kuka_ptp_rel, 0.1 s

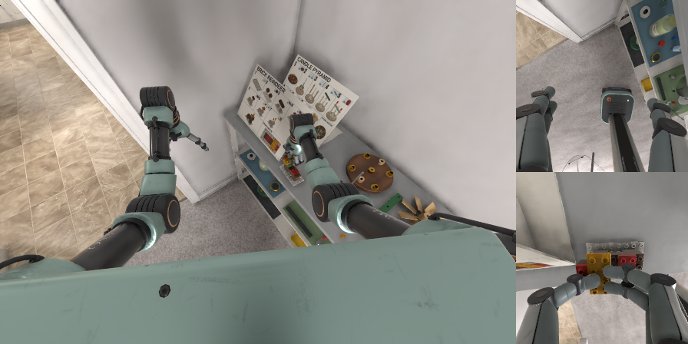R joints 32 -3 57 -2 -88 157, 579 -211 92, 1 0 -100, -91 -42 -1, 4, tips 0 -11 129, 12 10 130, -12 10 130. L joints 34 -1 79 -1 -113 90, 576 228 232, 0 0 -100, 0 -100 0, 126, tips 0 75 145, 12 -74 147, -12 -74 147. Torso joints 930. Base. Camera 116 -6 817, 49 -5 -87, -10 -99 0

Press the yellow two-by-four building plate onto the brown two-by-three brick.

R: PTP_REL {A1 -0.38, A2 -0.01, A3 1.64, A4 -0.05, A5 -1.15, A6 -0.06}
R: GRIP(4.2)
L: PTP_REL {A1 -0.11, A2 0.00, A3 0.25, A4 0.00, A5 -0.10, A6 -0.01}
